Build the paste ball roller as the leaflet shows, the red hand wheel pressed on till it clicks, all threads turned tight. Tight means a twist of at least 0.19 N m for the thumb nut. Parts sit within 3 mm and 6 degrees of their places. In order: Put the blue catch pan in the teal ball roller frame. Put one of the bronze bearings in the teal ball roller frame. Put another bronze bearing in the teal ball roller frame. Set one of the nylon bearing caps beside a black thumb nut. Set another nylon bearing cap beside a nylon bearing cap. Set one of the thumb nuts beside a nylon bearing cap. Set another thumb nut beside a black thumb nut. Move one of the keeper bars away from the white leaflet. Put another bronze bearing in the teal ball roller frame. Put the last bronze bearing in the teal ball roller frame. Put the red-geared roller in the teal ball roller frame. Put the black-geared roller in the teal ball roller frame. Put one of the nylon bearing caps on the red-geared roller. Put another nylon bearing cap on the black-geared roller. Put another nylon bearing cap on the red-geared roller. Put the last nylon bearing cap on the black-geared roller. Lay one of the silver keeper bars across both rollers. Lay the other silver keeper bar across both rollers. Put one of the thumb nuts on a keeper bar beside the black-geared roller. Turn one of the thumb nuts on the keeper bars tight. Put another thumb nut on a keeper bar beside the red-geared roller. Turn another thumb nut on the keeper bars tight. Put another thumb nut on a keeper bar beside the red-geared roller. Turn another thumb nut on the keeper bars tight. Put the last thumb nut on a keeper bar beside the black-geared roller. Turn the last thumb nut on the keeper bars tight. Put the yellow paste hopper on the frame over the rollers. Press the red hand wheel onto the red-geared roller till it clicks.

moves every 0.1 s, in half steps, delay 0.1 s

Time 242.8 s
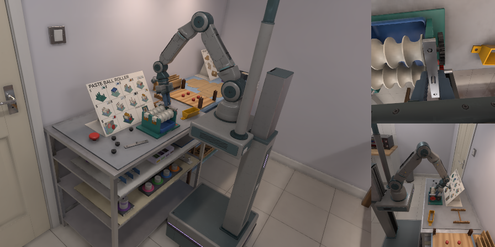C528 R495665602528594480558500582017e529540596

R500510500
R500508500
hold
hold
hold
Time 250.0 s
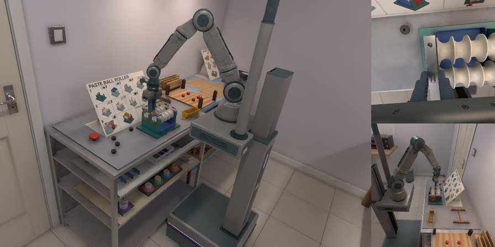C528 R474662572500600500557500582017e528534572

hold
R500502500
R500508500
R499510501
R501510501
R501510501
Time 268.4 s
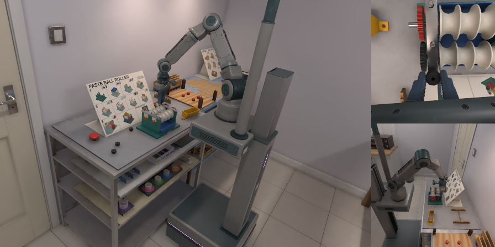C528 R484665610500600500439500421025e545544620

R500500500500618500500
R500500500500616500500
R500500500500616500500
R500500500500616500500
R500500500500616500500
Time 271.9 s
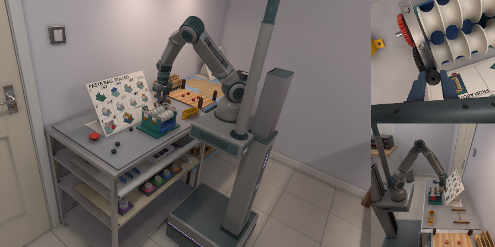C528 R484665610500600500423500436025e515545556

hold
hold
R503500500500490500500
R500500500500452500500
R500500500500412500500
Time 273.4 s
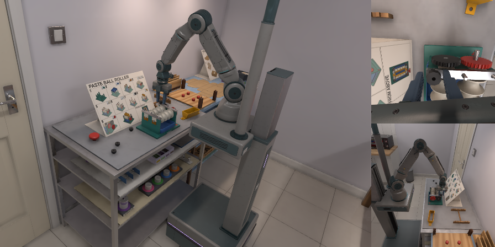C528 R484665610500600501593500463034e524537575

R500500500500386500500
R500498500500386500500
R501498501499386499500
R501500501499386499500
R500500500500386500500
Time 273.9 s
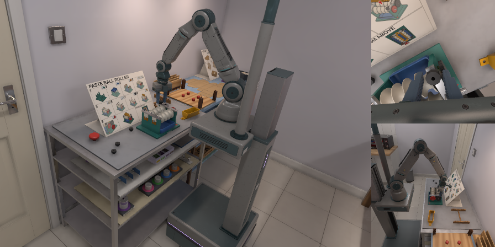C528 R484665610500600500573500568034e530536586

R500500500500386500500
R501500499500384500500
R500500500500384500500
R500500500500386500500
R500500500500386500500
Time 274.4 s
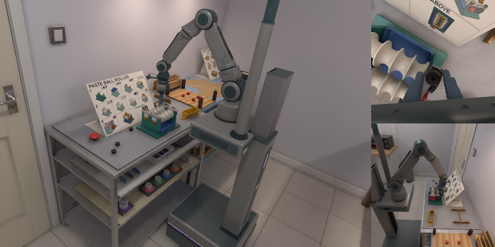C528 R484665610500600500489500599034e533536593

R500500500500386500500
R500500500500386500500
R500500500500386500500
R500500500500388500500
R500500500500406500500
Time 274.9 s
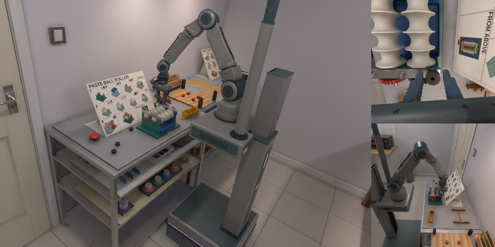C528 R484665610500600500409500542034e537537602

R500500500500428500500
R501500499500460500500
R501500501500494500466
R500500500500546500500
R500500500500592500500
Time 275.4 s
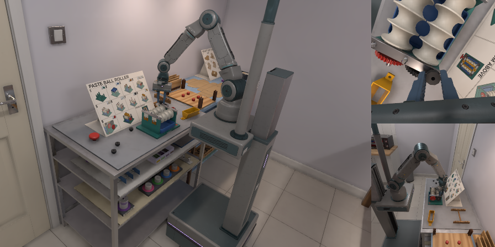C528 R484665610500600500400500505025e539539607

R500500500500616500500
R500500500500620500500
R500500500500618500500
R500500500500618500500
R500500500500620500500
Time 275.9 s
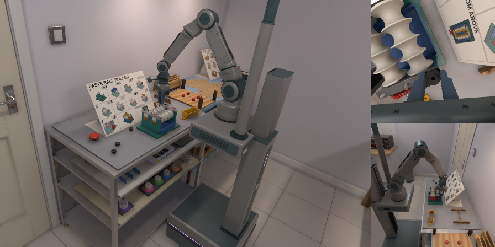C528 R484665610500600500452500587024e535536599

R500500500500620500500
R500500500500618500500
R500500500500618500500
R500500500500620500500
R499500501500620500500
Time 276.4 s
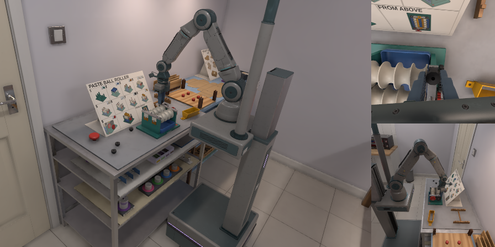C528 R484665610500600500553500585024e531536589

R499500501500618500500
R499500501500618500500
R499500501500618500500
R499500501500620500500
R499500501500620500500
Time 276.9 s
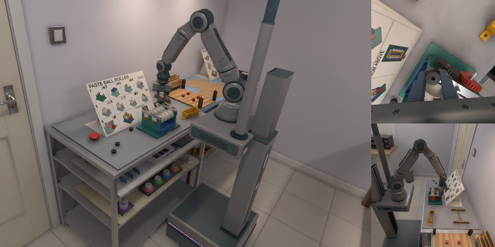C528 R484665610500600500600500494024e527536580

R499500501500618500500
R499500501500618500500
R500500500500616500500
R500500500500598500500
R500500500501578499500
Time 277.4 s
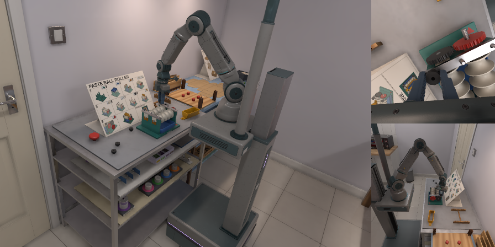C528 R484665610500600500545500410024e522538571

R500500500501566499500
R499500501500564500500
R499500501500564500500
R499500501500566500500
R500500500500566500500
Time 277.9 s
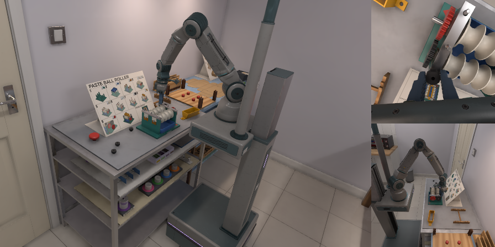C528 R484665610500600500486500401024e519541564

R501500501500562500500
R501500501500540500500
hold
hold
R500500500500502500511
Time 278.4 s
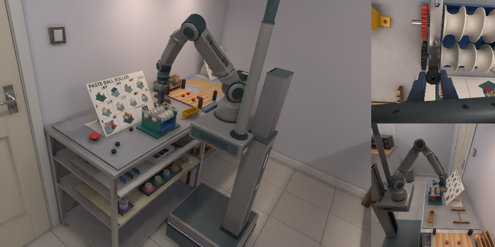C528 R484665610500600500454500411024e517542560

hold
hold
hold
R500496500
R500476500500496500500
R497454494500488500500
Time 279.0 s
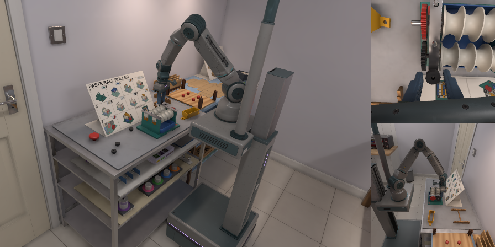C528 R484665610500600500453500412035e517542560

R484450468500460500500
R464464436500430500506
R448486407500414500500
R439502393500410500500
R435508386500410500500
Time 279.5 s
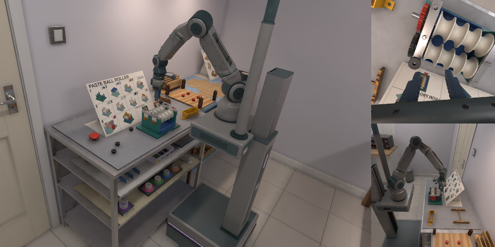C528 R476656596500600500502500400041e524537554

R435510386500410500500
R435512386500410500500
R435512386500410500500
R435510386500410500500
R435510386499410501500
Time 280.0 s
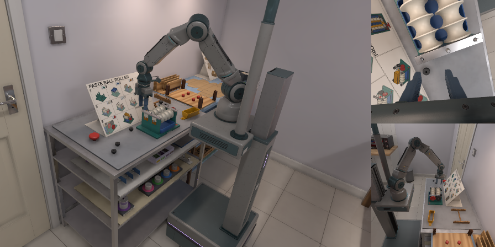C528 R460659569500600501569500428041e521541548

R435510386499410501500
R435512389499410501500
R439522396500410500500
R447534408500412500500
R458548430500420500500
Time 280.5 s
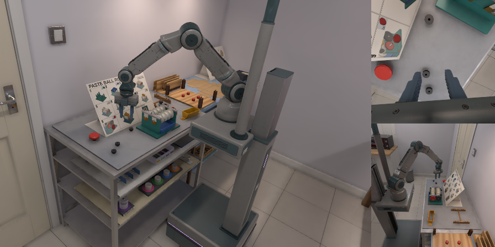C528 R443662540500600501600500501041e513551542

R472562451499430501500
R485576472497438500500
R491584486499442501500
R497580497500452500500
R500564497500464500500
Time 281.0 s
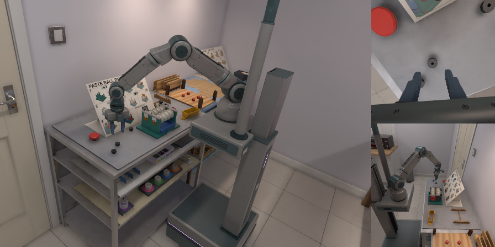C528 R436679529500600500580500560041e502565541

R500536500499480501500
hold
hold
hold
R501518501
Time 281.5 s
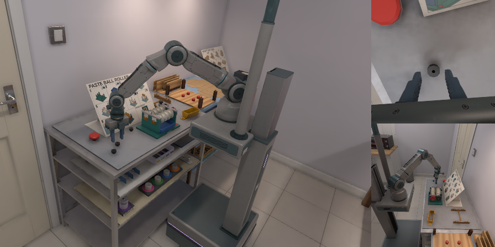C528 R436688528500600500569500573041e499570542

R501536501
R501540501501500499500
R500528500
R501514499
hold
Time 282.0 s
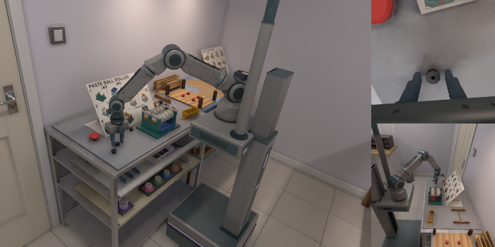C528 R436695528500600501569499573041e497574541

R500500500
R500500500500500500460
hold
hold
hold
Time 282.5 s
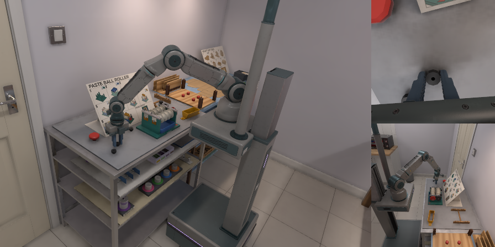C528 R436696528500600501569499573024e497575541

R500496500
R500484500
R500472500
R500464500
R500464500
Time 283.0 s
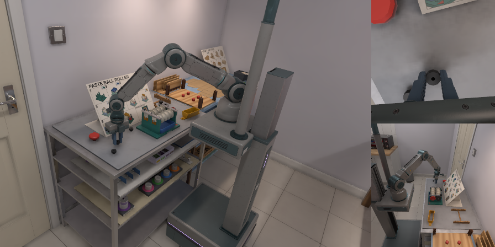C528 R436692528500600501569499573024e498573541

R501478501
R501492501
hold
hold
R500478500500484500500
R500452500500464500500
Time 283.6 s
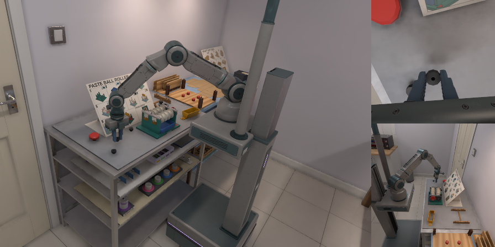C528 R436688528500600501569499573024e499570541

R501418501499442501500
R506400505500424500500
R513400512500414500500
R525416523500412497500
R536438537500410497500
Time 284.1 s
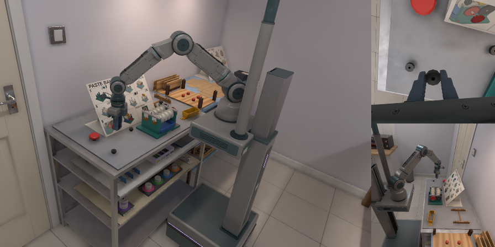C528 R438666530500600500514500599024e507554552

R549456547500410500500
R562476559500410500500
R571488567500410500500
R577498573500410500500
R578500574500412500500
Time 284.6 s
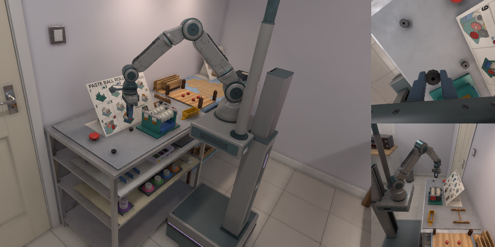C528 R451658542500600500444500583024e515544564

R580500573501412499500
R578500574501410499500
R578500574500410500500
R578500574499410499500
R578500574501410499500
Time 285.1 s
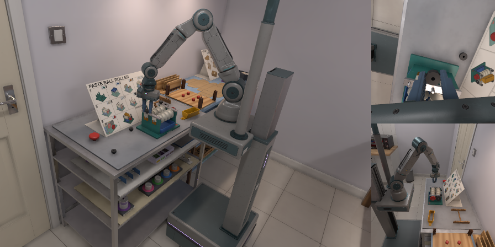C528 R471658561500600500402499518024e528535580

R577500573501410499500
R580500573500410500500
R578500574500410500500
R578500574500412500500
R576500571500414500500
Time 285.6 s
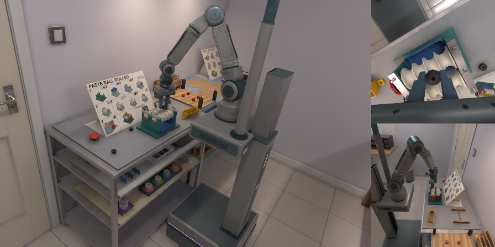C528 R492658580500600500419500441024e544530593

R567504560500424500500
R551508548501440499500
R529512527501466499500
R510514510
R501510501
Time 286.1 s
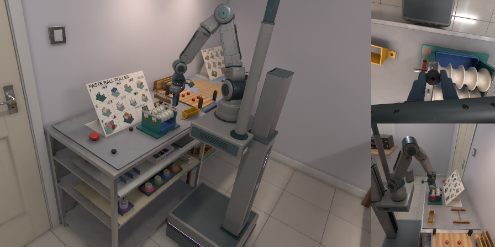C528 R507660593500600500465500406024e556529601

R497508500500500500500
hold
hold
hold
hold
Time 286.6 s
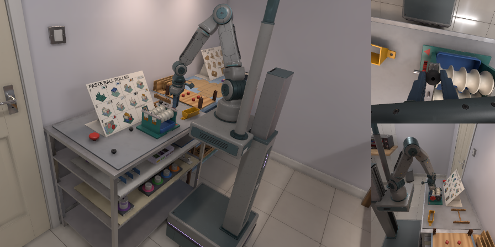C528 R507662594500600500466500406024e555530602

R500502500
R501504499
R501508499
R501510501
R501512501
R500512500
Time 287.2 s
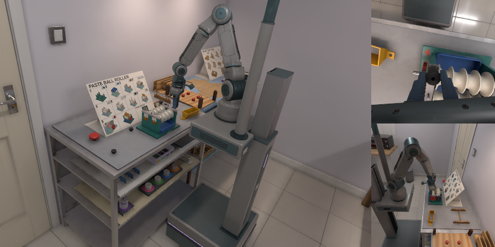C528 R507663594500600500466500406024e553530603

R501512499
hold
R501502499
R500500500
hold
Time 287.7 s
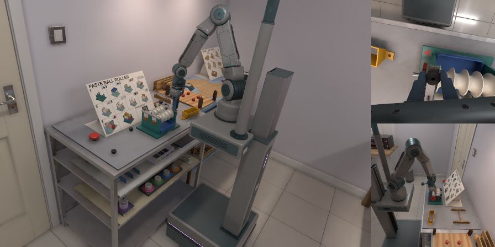C528 R507665594500600500466500406024e552531603

hold
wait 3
R501500499499548499500
R501500499499594499500
R501500499499616499500
R501500499500618500500
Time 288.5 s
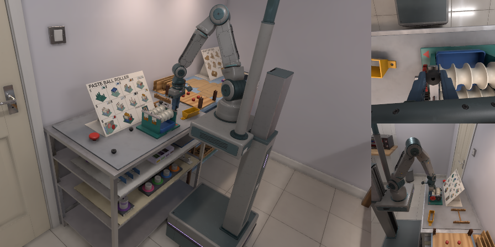C528 R507665594500600500438500422024e550530601

R501500499500618500500
R501500499500618500500
R500500500500618500500
R500500500500620500500
R500500500500620500500
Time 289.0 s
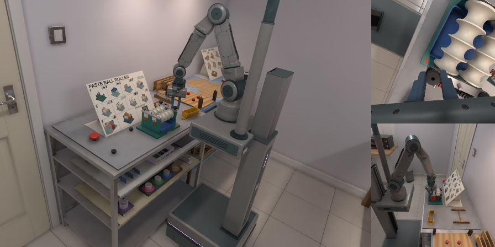C528 R507665594500600500401500516024e547528592

R500500500500618500500
R500500500500618500500
R500500500500618500500
R500500500500618500500
R500500500500618500500
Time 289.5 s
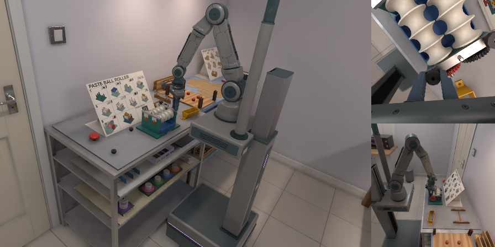C528 R507665594500600500466500594024e544527584

R500500500500618500500
R500500500500618500500
R500500500500618500500
R500500500500618500500
R500500500500618500500
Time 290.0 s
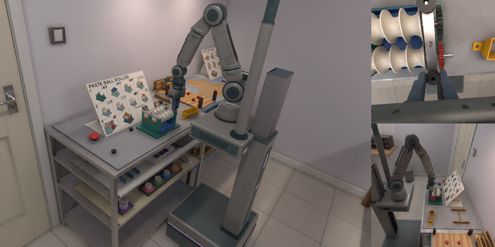C528 R507665594500600500565500576024e541527577

R500500500500618500500
R500500500500618500500
R500500500500618500500
R500500500500618500500
R500500500500618500500
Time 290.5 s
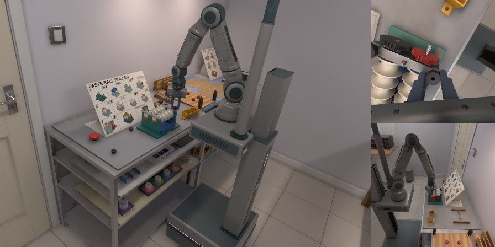C528 R507665594500600500598500480024e538528570

R500500500500618500500
R500500500500618500500
R500500500500618500500
R500500500500618500500
R500500500500618500500e480514454
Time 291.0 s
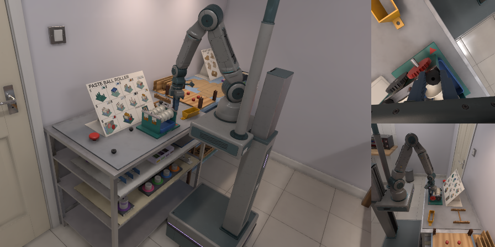C528 R507665594500600500530500405024e535530561

R500500500500616500500
R500500500500616500500
R500500500500614500500
R500500500500598500500
R500500500500574500500e479528450
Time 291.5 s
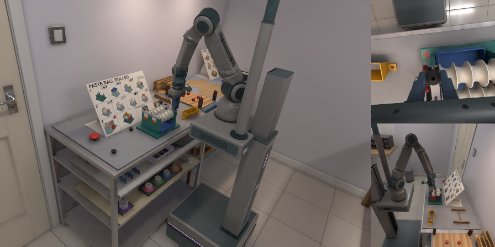C528 R507665594500600500433500426024e530534550

R500500500500540500500
R500500500500514500500
R500500500500502500500
hold
R500500500500500500510
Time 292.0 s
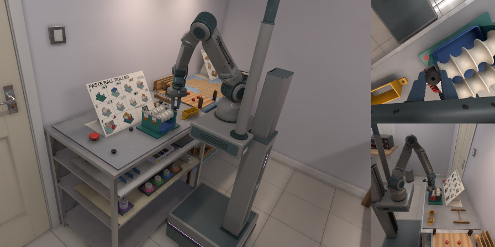C528 R507665594500600500411500454024e527538543

hold
hold
hold
R501500501500492500500
R501500501500452500500
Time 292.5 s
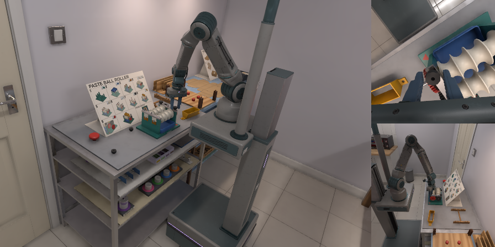C528 R507665594500600500412500453034e527538543

R500500500500408500500
R500498500500384500500
R500498500500378500500
R500500500500378500500
R501500501500378500500
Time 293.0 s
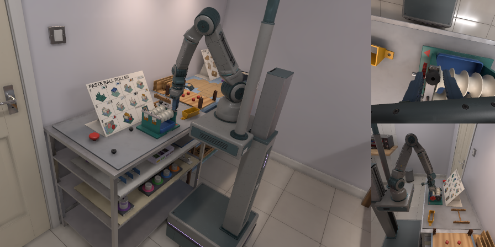C528 R507665594500600500478500402034e531533552

R501500501500378500500
R500498500500378500500
R500500500500378500500
R500500500500380500500
R500500500500380500500
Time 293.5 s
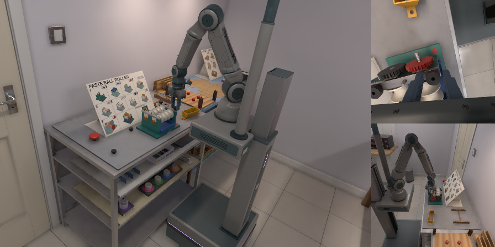C528 R507665594500600500577500436034e536529563

R500498500500378500500
R500500500500378500500
R500500500500380500500
R500500500500380500500
R500500500500378500500
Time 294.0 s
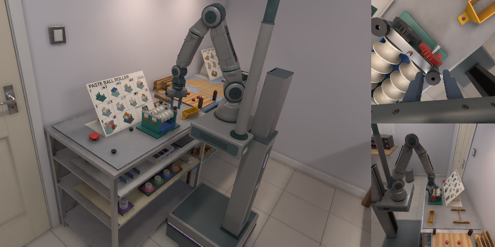C528 R507665594500600501592500538034e539528571

R500500500499378499500
R500500500499380499500
R500500500500380500500
R500500500500378500500
R501500499500378500500
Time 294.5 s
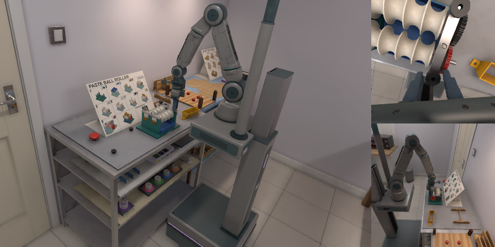C528 R507665594500600500509500600034e542527579

R500500500500380500500
R500500500500380500500
R500498500500378500500
R500500500500378500500
R501500501500380500500
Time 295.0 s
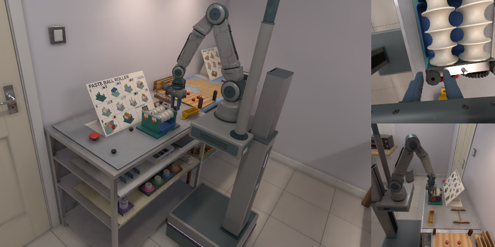C528 R507665594500600500416500554034e545528587

R501500501500380500500e509504525
R500500500500378500500
R501500499500378500500
R500500500500380500500
R500500500500380500500
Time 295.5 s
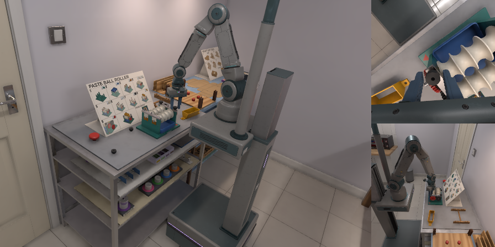C528 R507665594500600501413501450034e548529594

R500500500500378500500
R500500500500378500500
R501500501499382499500
R500500500499402499500e519520556
R500500500499426501500e522526562
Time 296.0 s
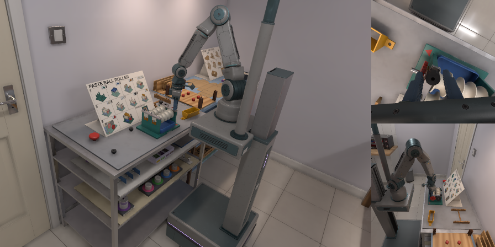C528 R507665594501600500502500400034e552532604

R500500500499458501500
hold
hold
hold
hold
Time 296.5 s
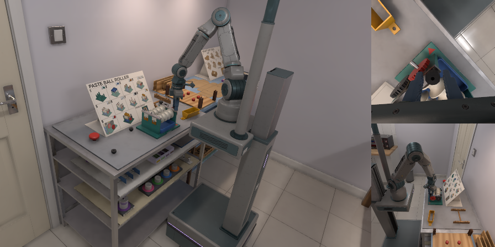C528 R507665593500600500527500404034e555535613

R500500500500548500466
R500500500500596500500
R500500500500620500500
R500500500500622500500
R500500500501622499500
